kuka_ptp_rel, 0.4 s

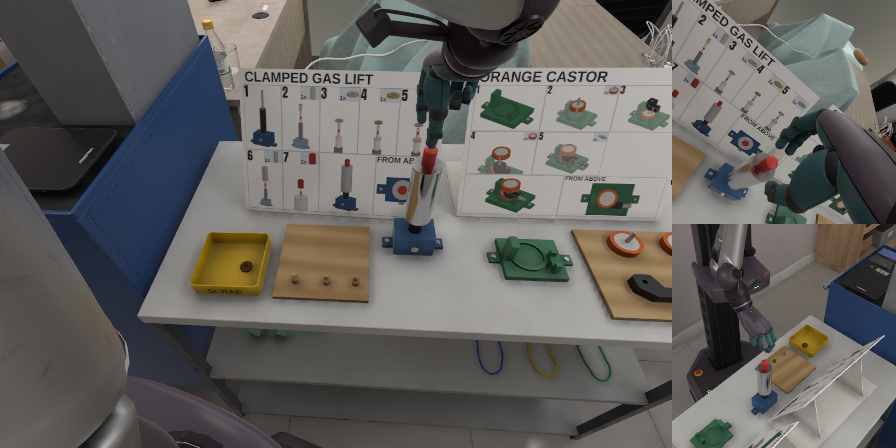R joints -12 23 -43 98 59 47 -76, 562 -113 302, 3 0 -100, 96 28 3, 40, tips 15 20 124, 24 74 125, 7 74 125, -10 40 66, -21 39 59. Torso joints 673. Camera 111 -148 594, 61 25 -75, 34 -94 -3

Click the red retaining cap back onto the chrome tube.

PTP_REL {A1 -5.74, A2 -12.60, A3 -2.63, A4 6.79, A5 -12.28, A6 -1.73, A7 7.46}
GRIP(39.7)
